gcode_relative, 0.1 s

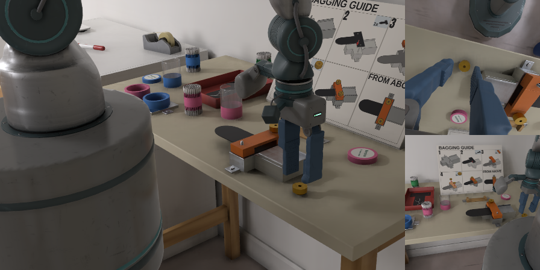R 373 -209 45, 1 1 -100, 21 98 1, 40. Camera -360 -749 514, 63 67 -40, 71 -70 -6

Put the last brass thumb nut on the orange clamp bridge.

G91 G1 X-0.5 Y-0.5 Z-2.2 A-0.1 B-0.1 C2.1 S39.7
